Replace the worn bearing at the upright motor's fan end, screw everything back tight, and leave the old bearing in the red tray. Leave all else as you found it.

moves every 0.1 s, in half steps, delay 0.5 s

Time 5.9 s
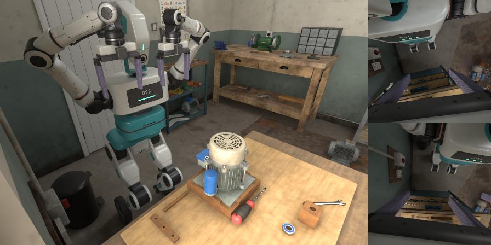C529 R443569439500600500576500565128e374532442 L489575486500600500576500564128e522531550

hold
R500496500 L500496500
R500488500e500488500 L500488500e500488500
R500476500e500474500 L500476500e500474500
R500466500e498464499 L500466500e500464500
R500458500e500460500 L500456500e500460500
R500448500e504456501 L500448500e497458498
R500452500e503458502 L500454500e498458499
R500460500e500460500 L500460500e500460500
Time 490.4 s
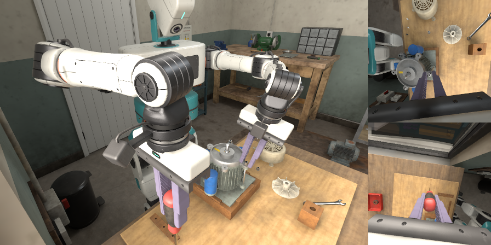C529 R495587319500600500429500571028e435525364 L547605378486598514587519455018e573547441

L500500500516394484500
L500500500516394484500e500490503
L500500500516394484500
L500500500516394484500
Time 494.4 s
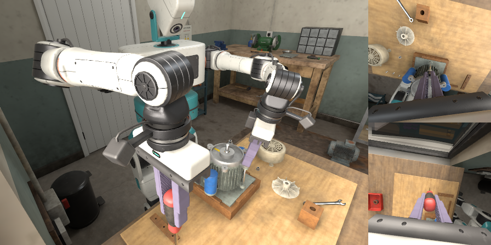C529 R495587319500600500429500570028e435525364 L547605378485598515441503420010e573550441

L500502497494538505500
hold
hold
L500502497499498502508
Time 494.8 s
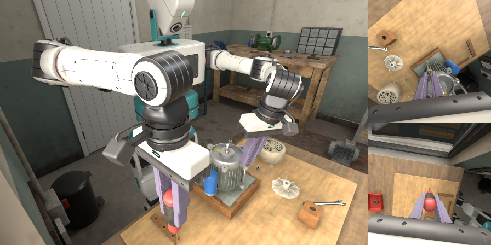C529 R495587319500600500429500570028e435524364 L547605378485598515402487488011e572551440

hold
hold
hold
hold
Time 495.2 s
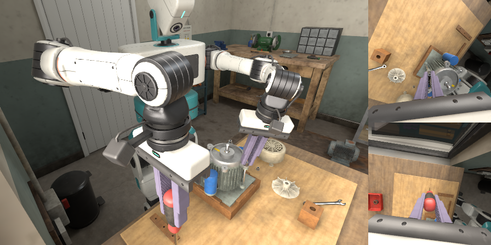C529 R495587319500600500429500571028e435524364 L547605378486598515401485506010e572551440

hold
hold
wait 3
L499498502501492498500
L500500500507456493500e500490503
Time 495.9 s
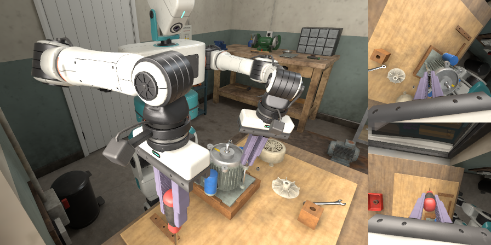C529 R495587319500600500429500571028e435524364 L547605378485598515401484506017e572551440

L500500500512416486500
L502498501516398484500
L502498501516394484500
L500500500516394484500
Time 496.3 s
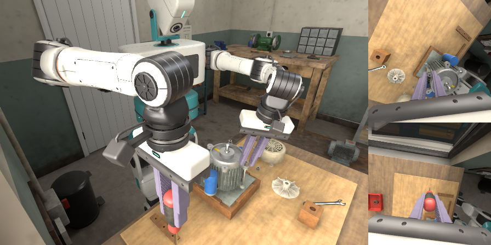C529 R495587319500600500429500571028e435524364 L547605378485598515401484503018e572551440

L500500500516394484500e500494497
L500500500516394484500
L500500500516394484500
L500502500516394484500e500494500
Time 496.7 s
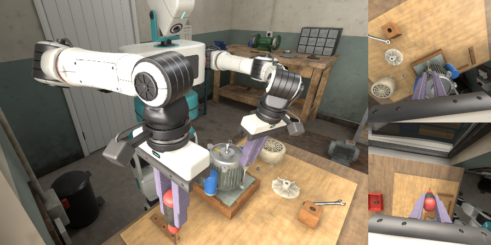C529 R495587319500600500429500571028e435525364 L547605378485598515423498436018e573550441

L500500500516394484500
L500498500516394484500
L500500500516394484500
L500502500518394486500e497490498
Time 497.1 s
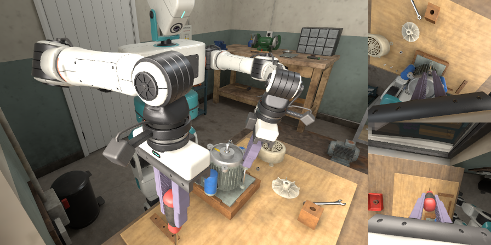C529 R495587319500600500429500570028e435524364 L547605378485598514494514401018e573550441

L500500500518394486500
L500498500516394484500
L499500502516394484500
L500500500516394484500
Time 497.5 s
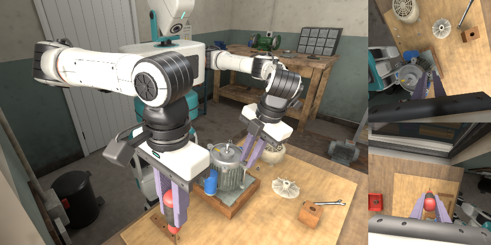C529 R495587319500600500429500571028e435525364 L547605378485598514569520431018e573549441

L500500500516394484500e500490500
L500500500516396484500
L500500500516394484500
L500500500516394484500
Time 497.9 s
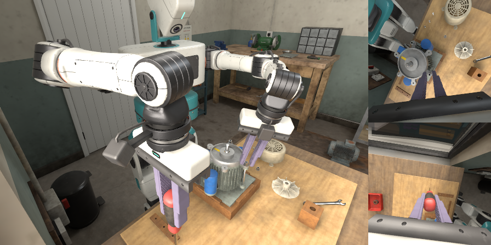C529 R495587319500600500429500571028e435525364 L547605378485598515599514506018e573547441

L500500500516394484500e500492503
L500500500516394484500
L500500500516394484500e499490502
L500500500516394484500
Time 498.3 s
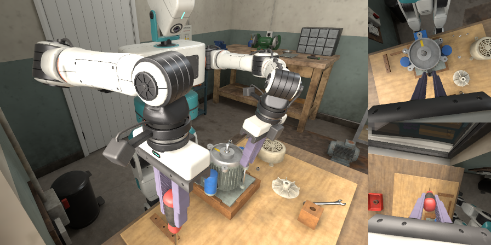C529 R495587319500600500429500570028e435525364 L547605378485598515564498577018e573546441

L500498500515402486482
L500500500509440491500
L500500500502480497500
hold
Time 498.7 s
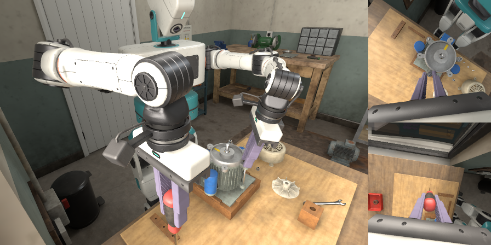C529 R495587319500600500429500571028e435525364 L547606378486598515488483598018e572544441

hold
hold
L500500500499506502500
L500500500493542507500e503500502
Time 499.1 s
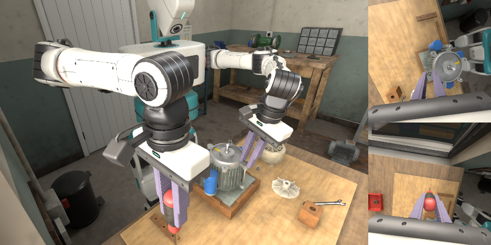C529 R495587319500600500429500571028e435525364 L547605378485598515444480580011e572544441

L500500500489580512500
L498502499487596515500
L498502499486598517500e502504504
L497502500484598516500
L497502500485592514500
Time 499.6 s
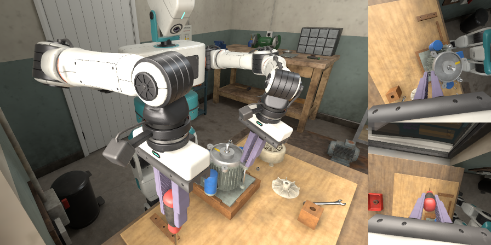C529 R495587319500600500429500570028e435525364 L547605378485598514449480584010e573544441

L497502500493558510500
L497504500498520503500
hold
hold
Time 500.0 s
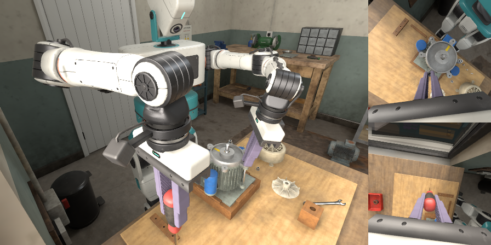C529 R495587319500600500429500570028e435525364 L547605378485598514519489597009e573545441

L497502500495540507500
L499502502489574512500
L499502502491552509500
L499502502498518503500
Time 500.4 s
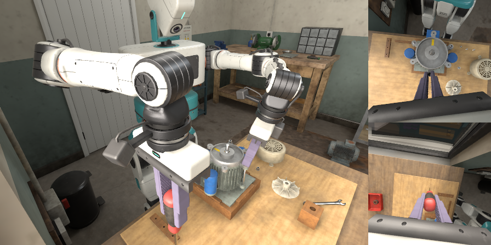C529 R495587319500600500429500571028e435525364 L547605378486598514552495585009e573546441

hold
hold
L499502502494540508500e502496501
L499502502489574512500
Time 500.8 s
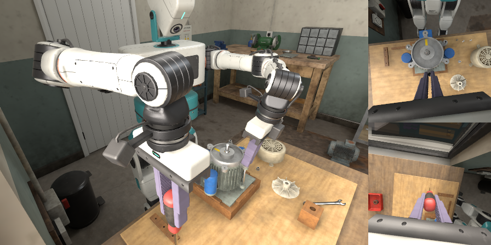C529 R495587319500600500429500571028e435525364 L547605378486598514577502564009e573547441

L499502502491554509500
L499502502498520503500
hold
hold
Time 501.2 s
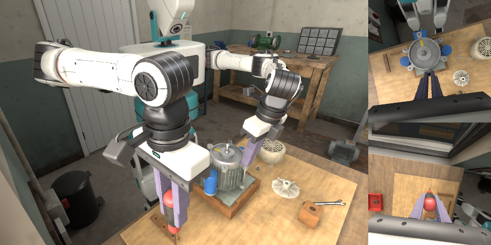C529 R495587319500600500429500571028e435525364 L547605378486598515581503558009e573546441

L499502502494540508500
L499502502489574512500
L499502502491554509500
L499502502498520503500
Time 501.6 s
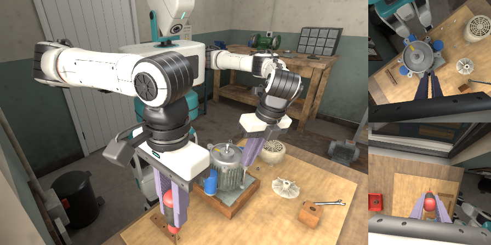C529 R495587319500600500429500571028e435525364 L547605378486598514595509530009e573546441

hold
hold
L500502500498516503500
L500502500497530505500
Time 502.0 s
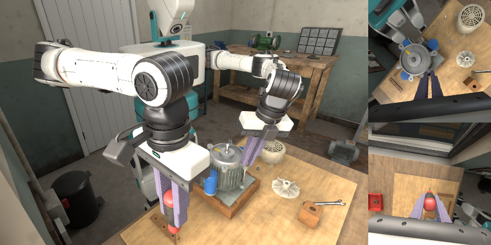C529 R495587319500600500429500570028e435525364 L547605378485598514599515498010e573548441

L500502500498522503500
hold
hold
L498502499499500502510
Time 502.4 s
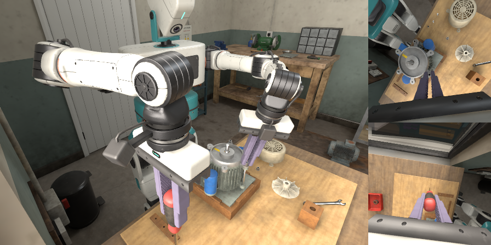C529 R495587319500600500429500570028e435525364 L547605378485598515598516492010e573548441

L498502499499500502508
hold
hold
hold
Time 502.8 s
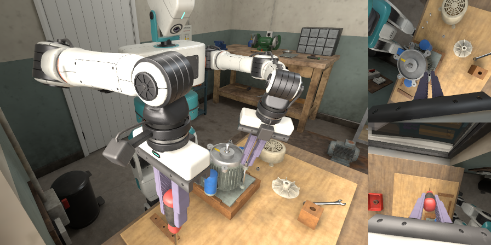C529 R495587319500600500429500570028e435525364 L547605378485598515596518480010e572548441

L502488501
L502476501
L503466502500494497500e500474503
L506464509501488496500
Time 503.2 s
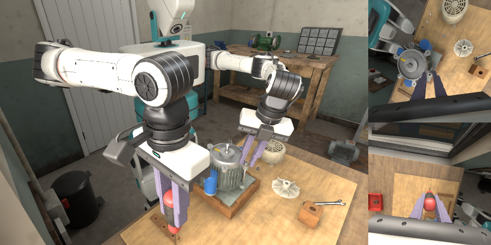C529 R495587319500600500429500571028e435525364 L547606378485598515596518479018e573548441

L521476529501480496500
L538492554500472493500
L554500575501464491500
L561502590501458491500
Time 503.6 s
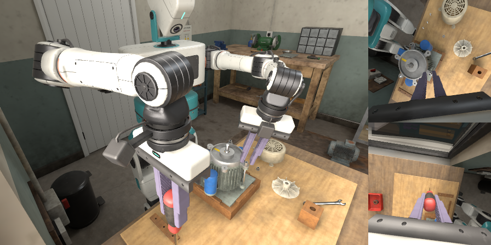C529 R495587319500600500429500571028e435525364 L547602378485598515596518480018e573545441

L564502597500454490500e577496602
L563508594500450490500e565494602
L557530582500448490500
L549556566500446490500
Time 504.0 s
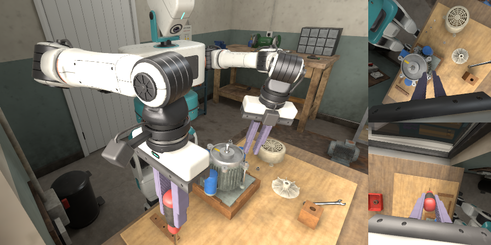C529 R495587319500600500429500570028e435525364 L553598386488599512599513498018e585544452

L530584541499446492500
L514606518497448493500
L505614503497450493500
L503612500497454493500e500544503
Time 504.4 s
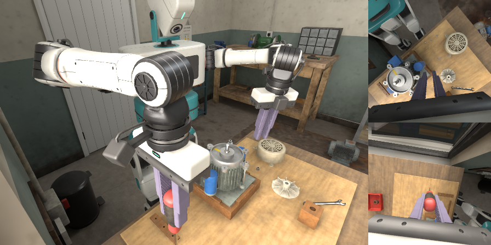C529 R495587319500600500429500571028e435525364 L567600407492599507594505534018e600544474

L501596498496462495500e498534499
L500574500495470497500
L500540500497484498500
hold
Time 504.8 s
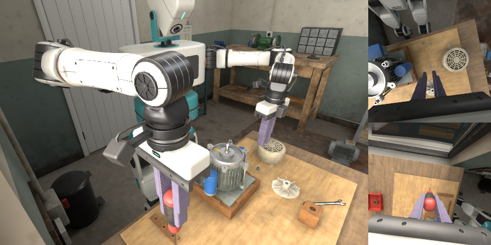C529 R495587319500600500429500571028e435525364 L573620414497600503573501568018e604554482

hold
hold
hold
L500512500
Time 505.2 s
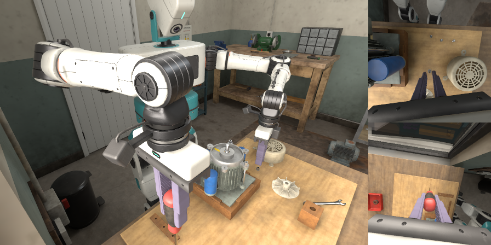C529 R495587319500600500429500571028e435525364 L573639414500600500553500585018e604560482

L500522500
L500524500
L500518500
L500510500
hold
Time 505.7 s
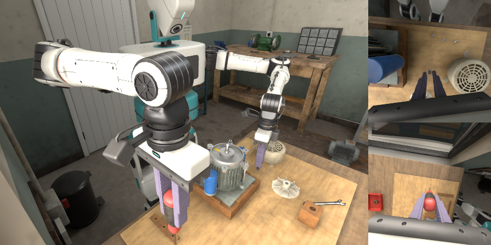C529 R495587319500600500429500571028e435525364 L573640414500600499552500585018e603561482

hold
L500500500500500500491
hold
hold
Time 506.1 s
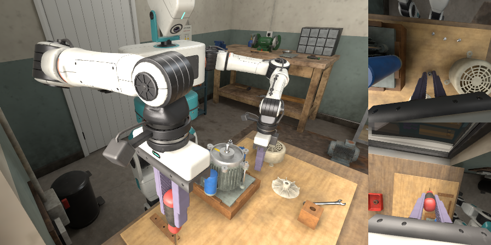C529 R495587319500600500429500570028e435525364 L573644414500600500552500585018e603563482

hold
hold
hold
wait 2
L500486500
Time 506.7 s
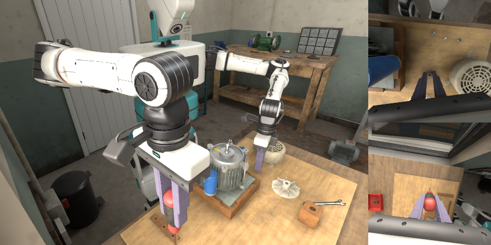C529 R495587319500600500429500571028e435525364 L573644414500600500552500585010e603563482

L500470500
L500444500
L499418502
L500398500e505450503
Re500500500 L500386500e502444501
L500382500e498450499
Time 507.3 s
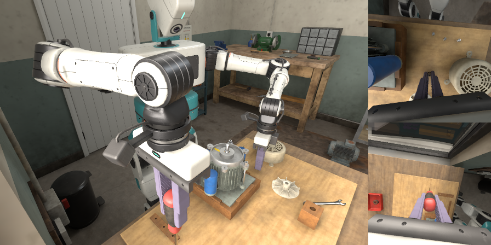C529 R495587319500600500429500571028e435525364 L573641414500600500552500585010e603561482

L496384499e495450494
L483394490e488450479
L461408479
L435436464
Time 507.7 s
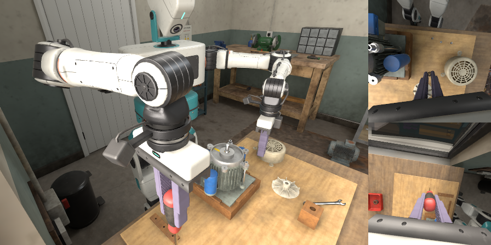C529 R495587319500600500429500571028e435525364 L573619414500600499552501585010e604551483

L412466452
L399488445
L396498443e444484416
L396502443e436486418
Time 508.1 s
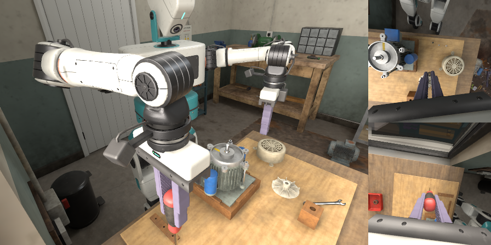C529 R495587319500600500429500571028e435525364 L569596412500600499552501585010e602541479

L396502443499498502500e430486423
L397500444
L402502445
L422518457
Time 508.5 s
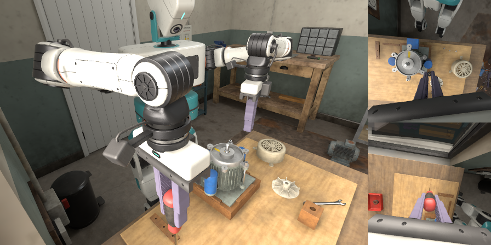C529 R495587319500600500429500571028e435525364 L548591400500600500552500585010e591536460

L446536472
L476546485
L493548495
L500536500
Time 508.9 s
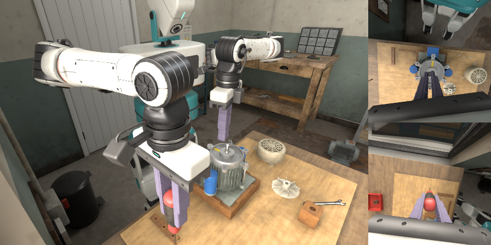C529 R495587319500600500429500571028e435525364 L525591388500600501551499586010e574534444

L502520501
L502512501
L502512501
L500508500
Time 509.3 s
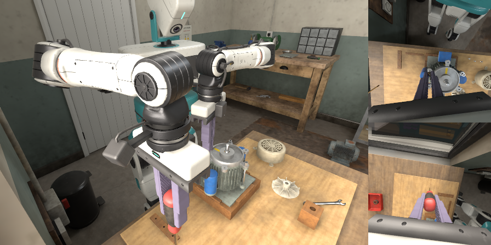C529 R495587319500600500429500570028e435525364 L517601384500600500552500586010e568539439

hold
hold
L500502500500546500500
L500502500500592500500e500500500
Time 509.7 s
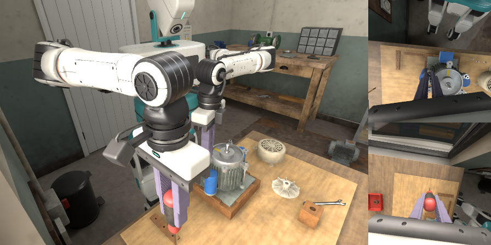C529 R495587319500600500429500571028e435525364 L518604384500600500552500586010e569541439

L500502500500608500500
L500502500501608498500
L500502500500608500500
L502502501500608500500
L502502501500608500500e502502501
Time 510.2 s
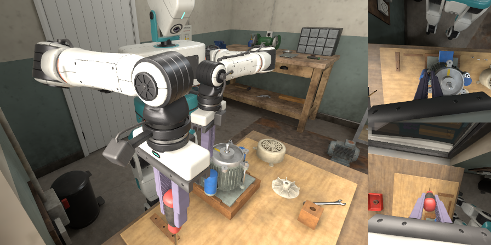C529 R495587319500600500429500571028e435525364 L517605384499600500570501571010e569541439

L502502501498608499500
L502502501498608499500
L502502501500608500500
L502502501501608498500
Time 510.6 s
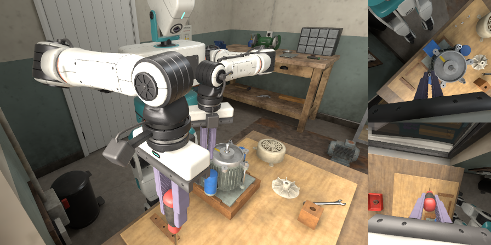C529 R495587319500600500429500571028e435525364 L517605384499600500600501496010e569544439

L502502501501608498500e497502498
L502502501500608500500
L503502500498608499500
L503502500498608499500e502502501
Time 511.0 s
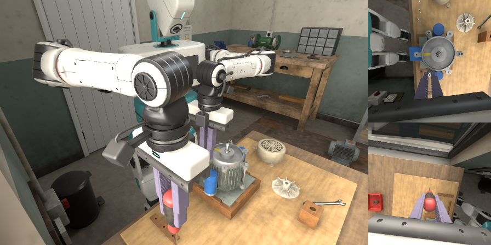C529 R495587319500600500429500571028e435525364 L517605384499600499565500424010e569545439

L503502500500608500500
L503502500500606500500
L503502500498606499500
L503502500498608499500e502500501
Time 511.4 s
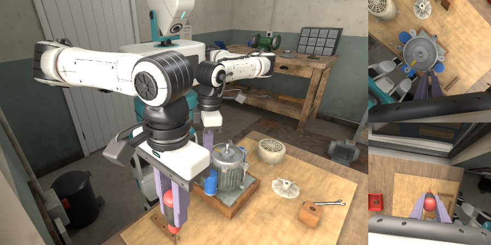C529 R495587319500600500429500570028e435525364 L517605384499600500487500401010e569546439

L503500500500608500500
L503500500500608500500
L501502498500600500500
L501500498498562499500
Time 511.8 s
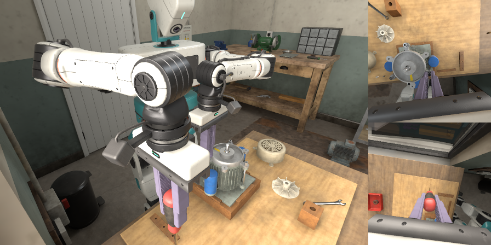C529 R495587319500600500429500571028e435525364 L517605384500600500419500442010e569547439

hold
L501500498500502500500
hold
hold
